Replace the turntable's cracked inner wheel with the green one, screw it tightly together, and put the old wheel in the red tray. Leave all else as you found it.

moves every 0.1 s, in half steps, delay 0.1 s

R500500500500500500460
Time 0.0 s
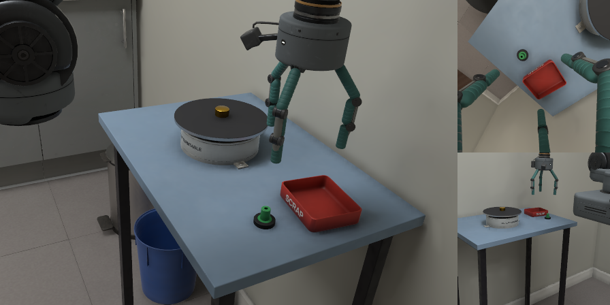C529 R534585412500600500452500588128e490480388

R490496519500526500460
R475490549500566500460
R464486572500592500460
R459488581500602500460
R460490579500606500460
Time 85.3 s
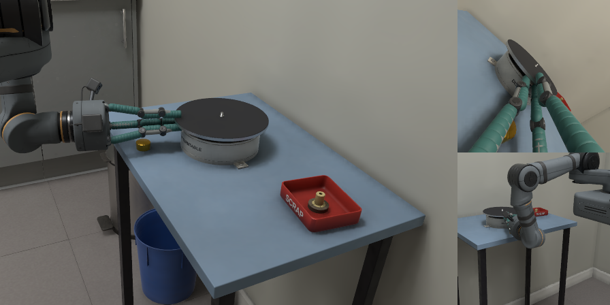C529 R480605466597498524498400499015e403548461

R500500500500500500519
hold
hold
hold
hold
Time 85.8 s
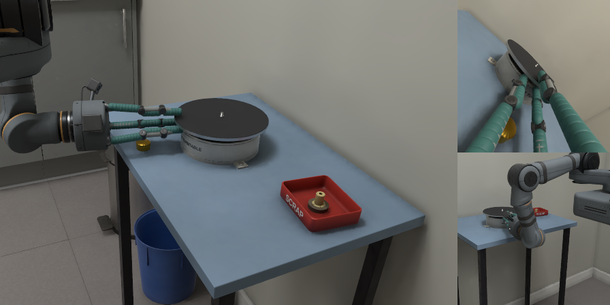C529 R480605466597498524498400499030e403548461

hold
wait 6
R479500494
R457496489498504504500
R453468489494516521500
R462440488494530537514
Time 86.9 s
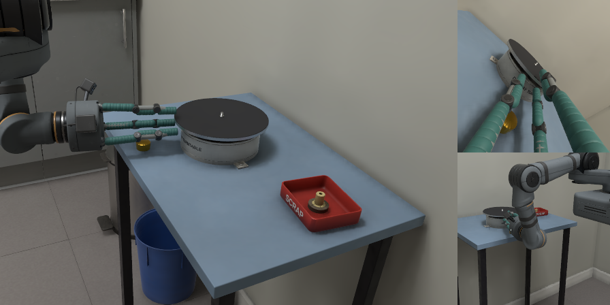C529 R476605465597499523499400500034e398547460

R468440483495540551500
R468452483499546561500
R466468488503550562500e584340463
R467482490509550561500
R473496491515550561500
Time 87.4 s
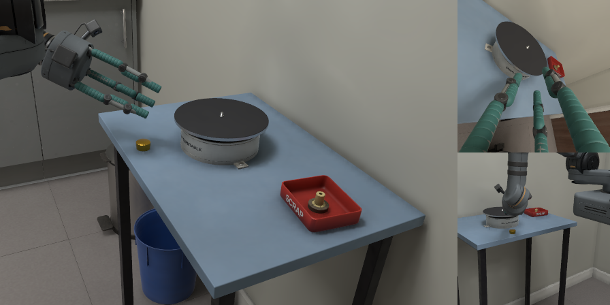C529 R466592462589544489544410495048e406502456

R479506492521550560500
R486518498526548557500
R494526503530548555500
R503534506536548554500
R509542509542548552500
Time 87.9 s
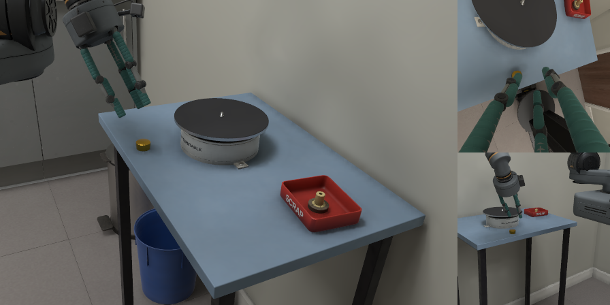C529 R460594460549583471571444458048e431484445

R517548510545548545500
R522548514547548541500
R519532512533532527500
R515512504515514510500
R502502502
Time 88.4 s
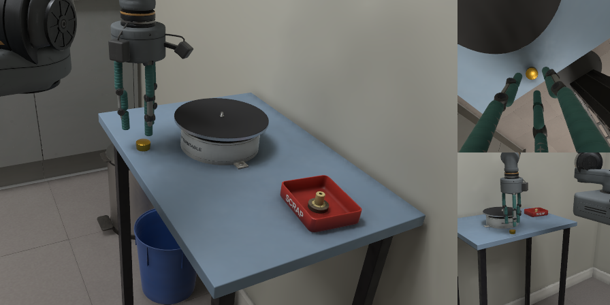C529 R464606463501600498556498417048e455482433

hold
R500500500500500500494
R500518500502500500500
R498540502
R498542502
